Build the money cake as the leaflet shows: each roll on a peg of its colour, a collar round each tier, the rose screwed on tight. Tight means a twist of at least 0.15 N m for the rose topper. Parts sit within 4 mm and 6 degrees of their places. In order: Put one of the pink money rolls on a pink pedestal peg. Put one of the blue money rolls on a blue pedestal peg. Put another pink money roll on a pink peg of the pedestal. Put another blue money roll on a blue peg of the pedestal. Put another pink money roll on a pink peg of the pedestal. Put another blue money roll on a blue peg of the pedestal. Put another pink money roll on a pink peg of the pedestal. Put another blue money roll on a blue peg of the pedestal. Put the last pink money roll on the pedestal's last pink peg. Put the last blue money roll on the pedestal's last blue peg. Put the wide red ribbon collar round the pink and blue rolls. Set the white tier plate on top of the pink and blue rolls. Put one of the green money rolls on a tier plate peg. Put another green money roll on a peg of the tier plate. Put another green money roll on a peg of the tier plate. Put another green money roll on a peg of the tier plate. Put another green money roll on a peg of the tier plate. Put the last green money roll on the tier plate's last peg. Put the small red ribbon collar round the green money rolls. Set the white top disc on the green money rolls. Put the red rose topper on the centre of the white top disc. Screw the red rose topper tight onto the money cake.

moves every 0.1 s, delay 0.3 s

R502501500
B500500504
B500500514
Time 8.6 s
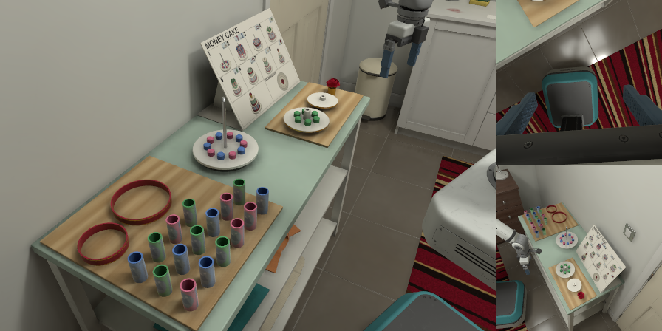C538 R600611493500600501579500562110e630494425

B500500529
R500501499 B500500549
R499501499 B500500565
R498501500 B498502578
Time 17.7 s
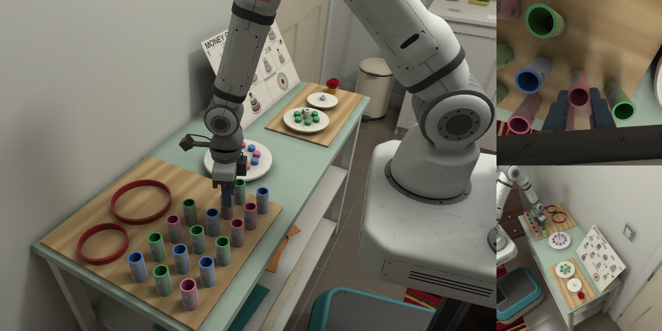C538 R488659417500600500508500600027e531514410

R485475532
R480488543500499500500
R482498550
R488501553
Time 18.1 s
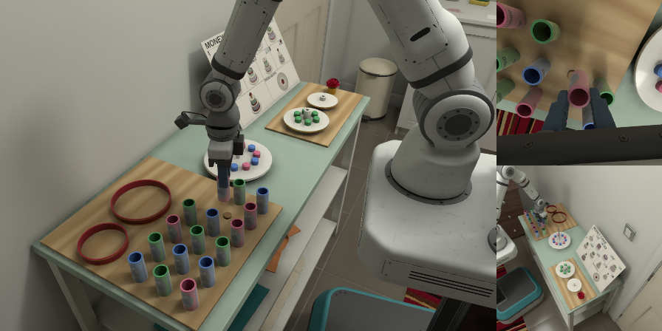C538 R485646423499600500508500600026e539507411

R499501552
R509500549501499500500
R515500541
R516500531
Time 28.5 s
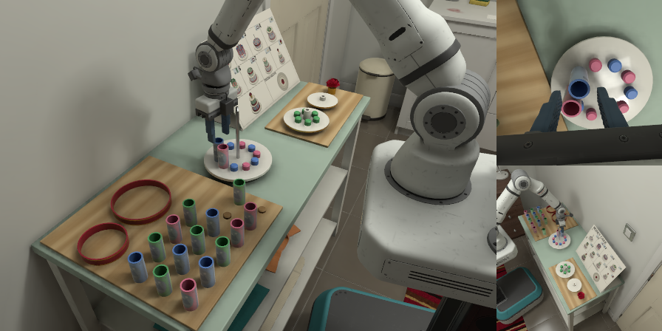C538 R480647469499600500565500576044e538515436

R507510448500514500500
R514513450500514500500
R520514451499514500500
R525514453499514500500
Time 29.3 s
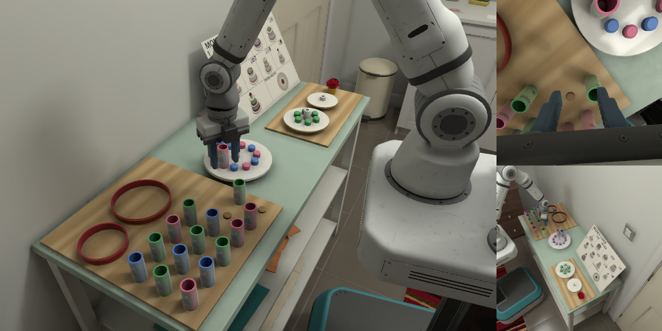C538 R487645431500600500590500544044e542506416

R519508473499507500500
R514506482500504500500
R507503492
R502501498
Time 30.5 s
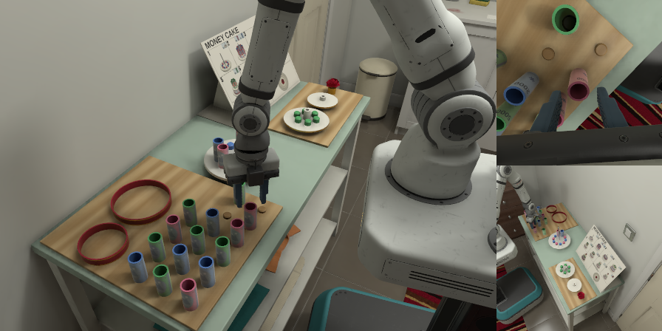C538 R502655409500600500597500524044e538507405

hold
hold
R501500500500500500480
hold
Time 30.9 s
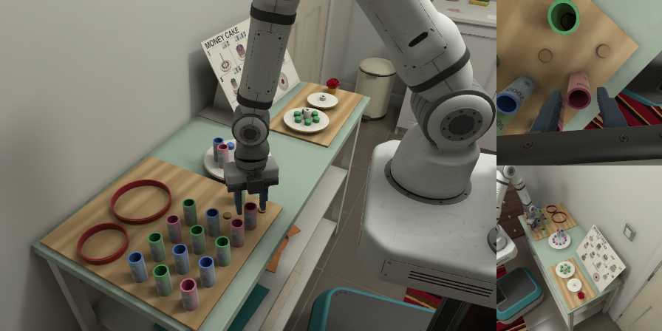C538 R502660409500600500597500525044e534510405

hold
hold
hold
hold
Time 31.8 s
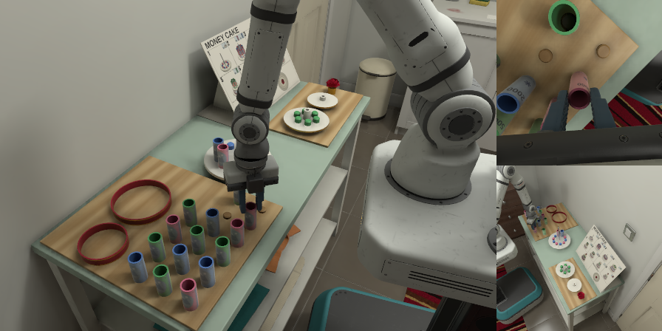C538 R502658409500600500597500525027e536509405

R482475532
R478486541
R477492545
R477494546
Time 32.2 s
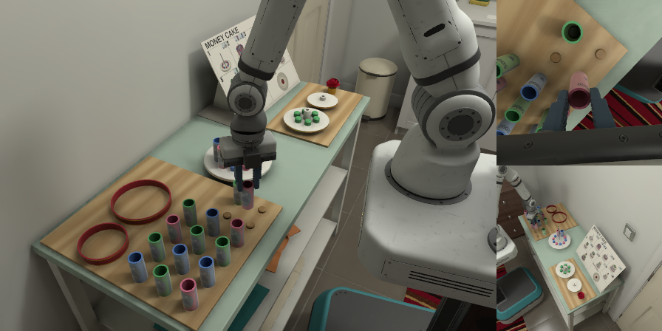C538 R499644414499600500597501525027e548501407

R478494546
R480494547
R484494548
R490494549500499500500
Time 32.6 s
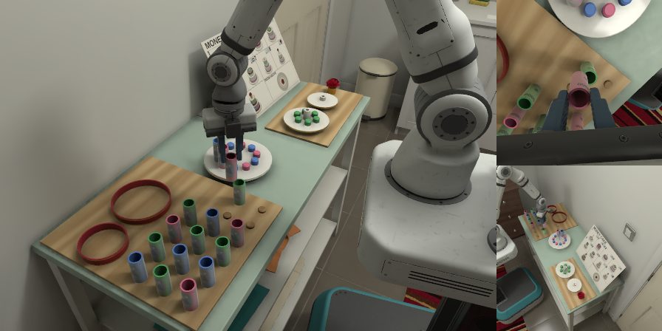C538 R489639433500600500597500525027e547503415

R496493550
R500495549
R502497546
R503501539
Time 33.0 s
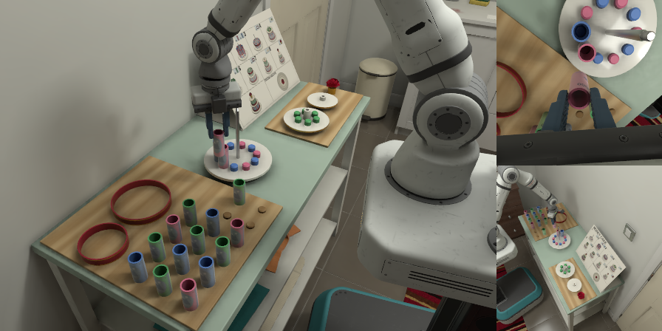C538 R481636454500600499597500525027e545506425

R503506529
R502508517
hold
hold
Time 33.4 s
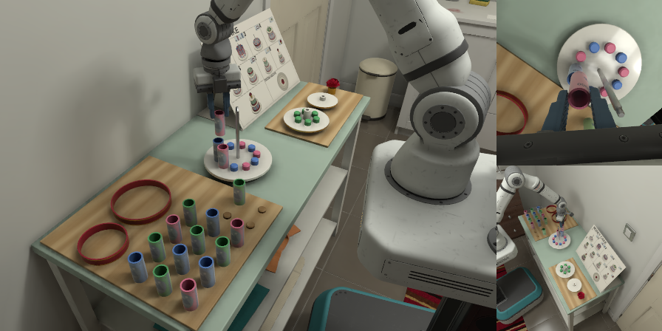C538 R481634474500600499597500525027e545510435

hold
hold
R500509500
R500518500
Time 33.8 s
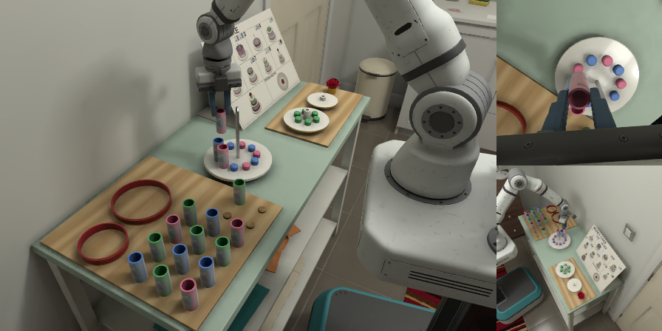C538 R481636478500600500597500525027e544512437

R500526500
R501528499
R502527499
R502524500
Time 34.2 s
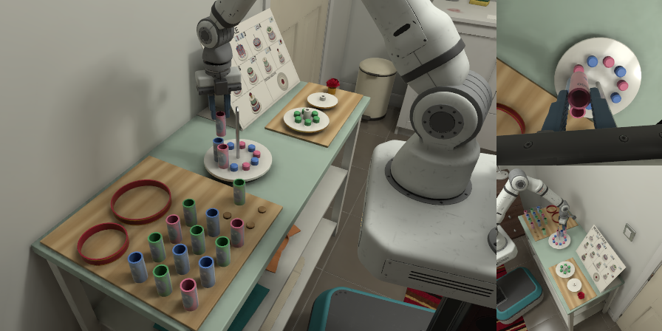C538 R481640478500600500597500525027e542514439

R501519500
R501514500
R502508499
hold
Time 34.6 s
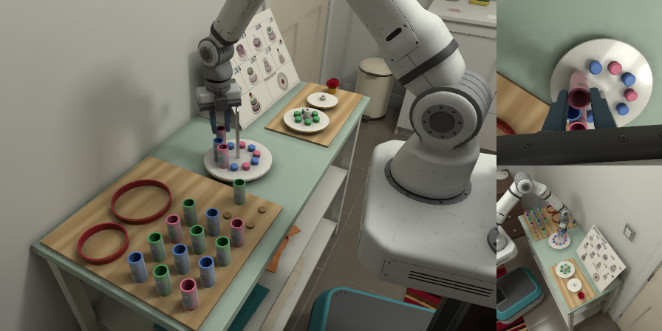C538 R481651478500600500597500525027e537520442

hold
R501501500
R501501500500500500517
hold
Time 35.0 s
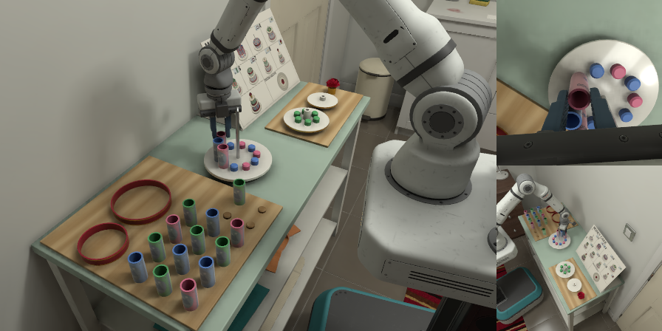C538 R481655478500600500597500525027e535522443

hold
hold
hold
hold
R501498500
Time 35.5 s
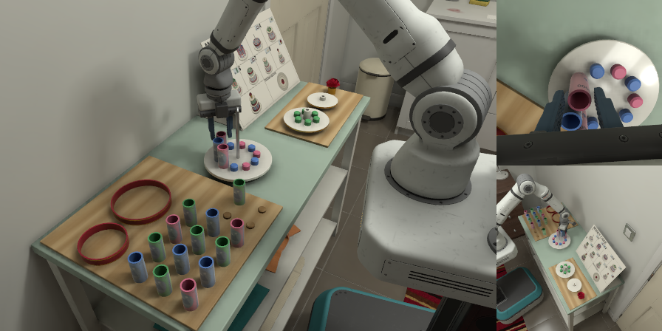C538 R481655478500600500597500525041e535522443

R501487500
R500474499
R494467493500504501500
R488469484500509500500
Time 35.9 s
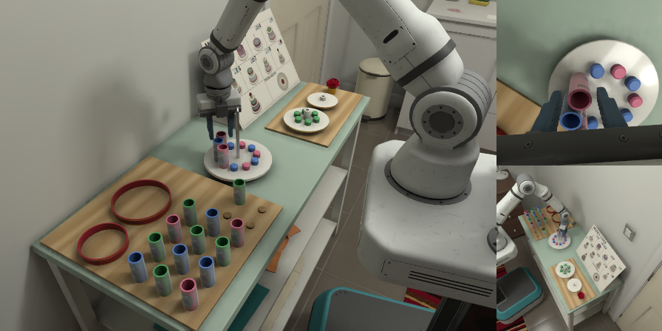C538 R481654478500600500597500525044e535522443

R488484469500511500500
R492500456500512500500
R497507450500512500500
R502508449500512500500
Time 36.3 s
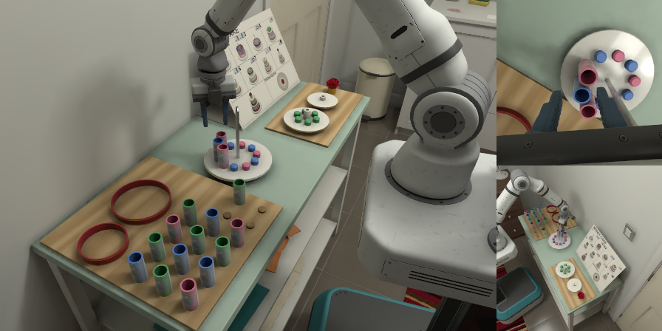C538 R477642473500600500599500517044e539515438

R506508448500512500500
R506508448500512500500
R506508448499512500500
R506508449499512500500
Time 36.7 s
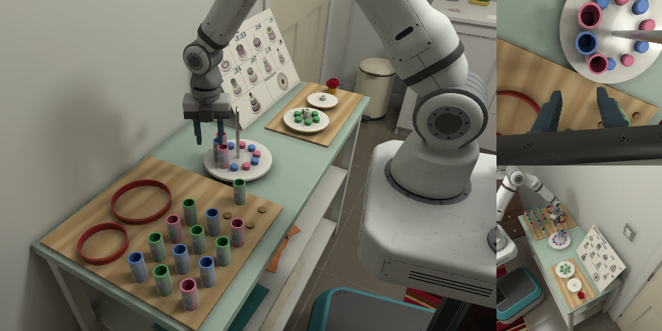C538 R476644452500600501600500499044e537512427

R506508449500512501500
R505508449500512500500
R505507452500511500500
R505507457500510500500
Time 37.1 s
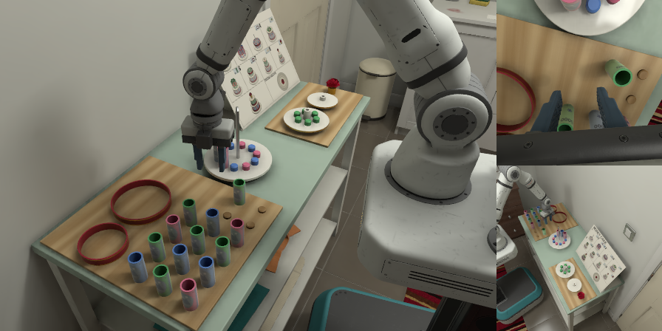C538 R478648429500600500598500481044e536511416

R505506464499508500500
R504505473499505500500
R503503485
hold
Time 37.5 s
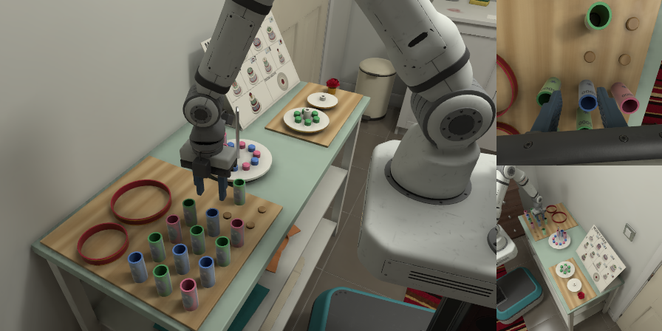C538 R480651410500600501594500466044e534510405

hold
hold
R500508500
R499517500
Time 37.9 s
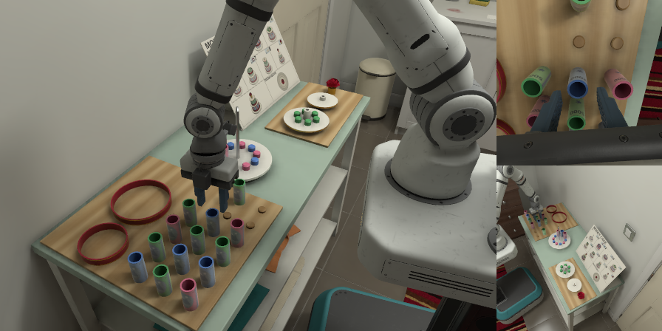C538 R481652404500600500593500463044e533511401

R499519500
R501515499
R502508499
hold
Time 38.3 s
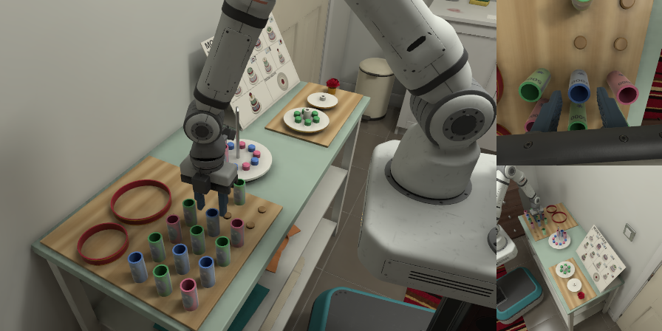C538 R480656404500600500593500463044e531513402

R501501500
hold
hold
hold
R502500499500500500481
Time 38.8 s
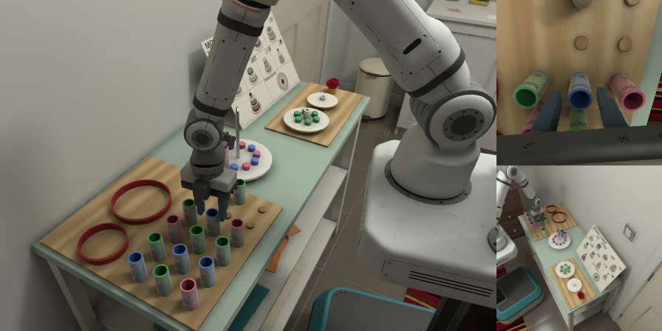C538 R480659404500600500593500463044e528516402

hold
hold
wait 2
R501501500
R501493500
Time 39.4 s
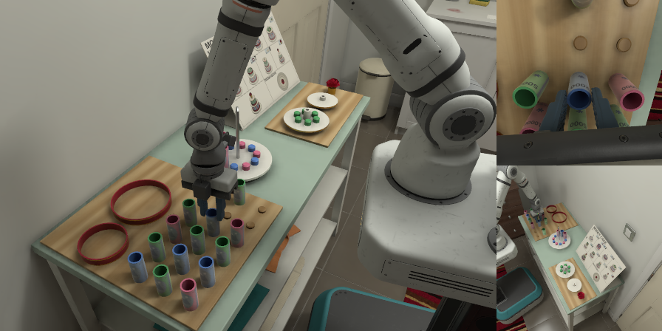C538 R480659404500600499593500463029e528516402

R501481500
R500469504
R500462511
R499465523
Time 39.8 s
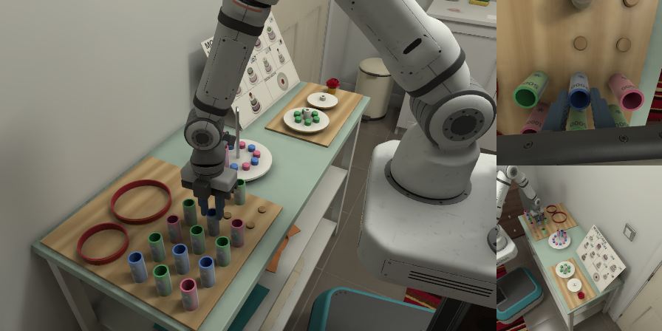C538 R480658404500600499593500463027e529515402

R498475537
R497486547
R497492551
R497494551
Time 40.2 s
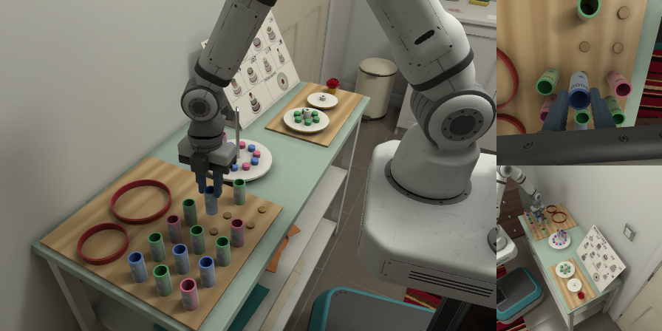C538 R479643410500600500593500463027e539507404

R497495551
R498495552
R498495552
R497494551501499501500
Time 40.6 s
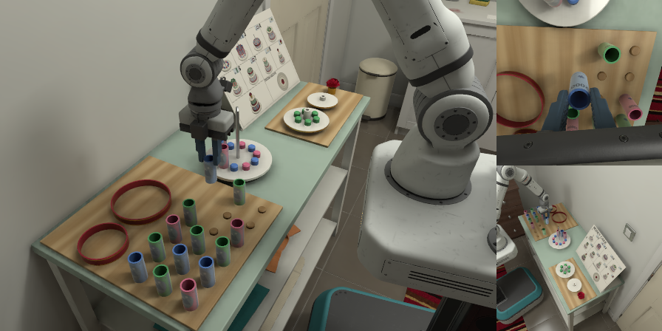C538 R477638431500600499593500463027e542506415

R497495551
R501495551
R507494550
R516495545
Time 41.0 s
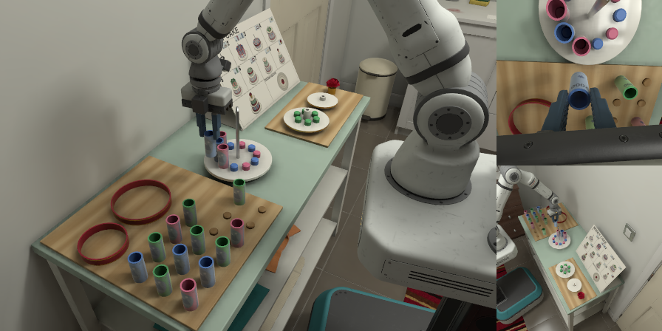C538 R476636454500600500593500463027e542509425

R525497537
R526502527
R521508518
R513510509
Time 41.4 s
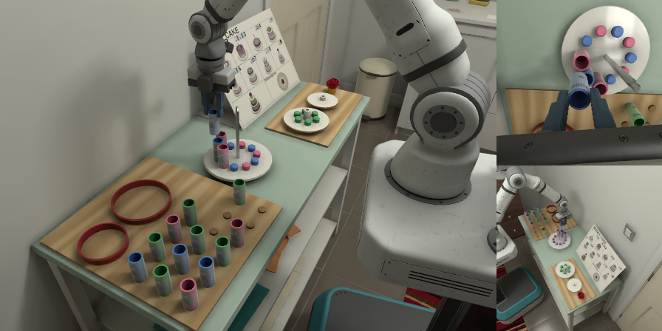C538 R478634475500600500593500464027e544511435

R506506503
R503501500
hold
hold
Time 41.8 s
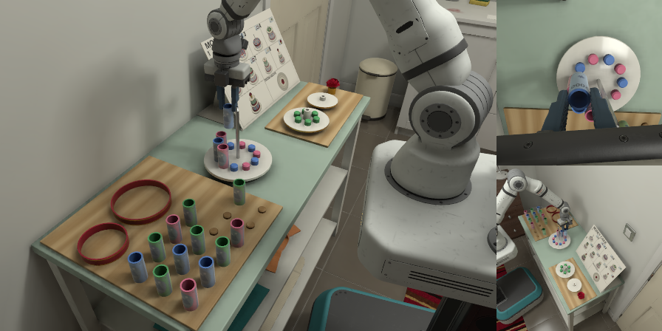C538 R486636484499600500593501464027e547511440

R501509500
R502518499
R502525499
R501528500
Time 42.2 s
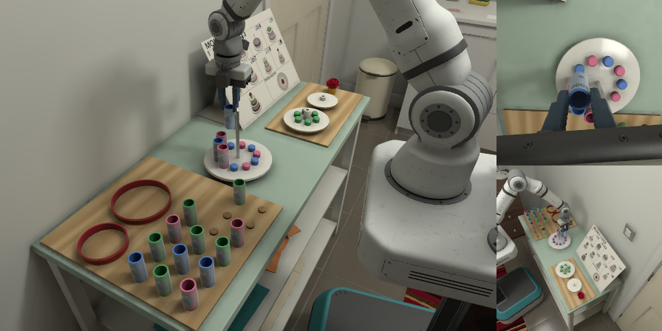C538 R487637484500600500593501464027e547511440

R501527500
R501524500
R502519499
R502514499
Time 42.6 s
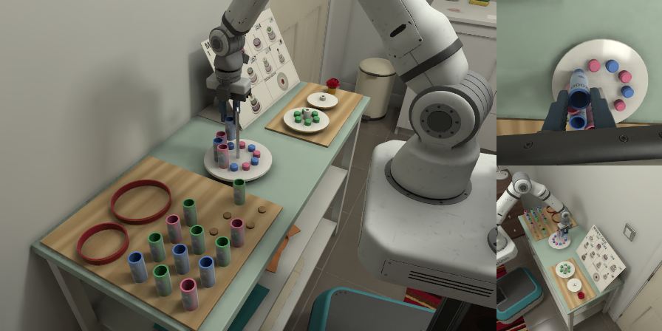C538 R487648484500600500593500464027e543516443

R501508500
hold
R502501500
hold
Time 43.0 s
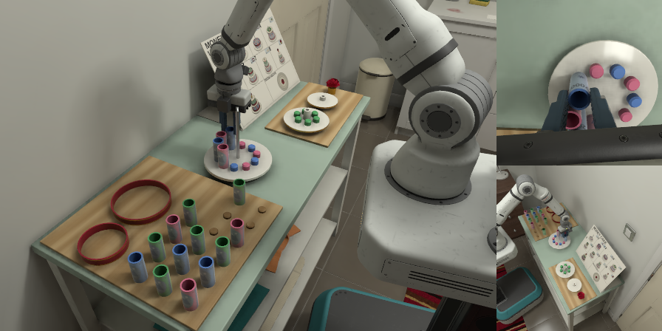C538 R487655484500600500593500464027e539521446

R502501500500500500517
hold
hold
hold
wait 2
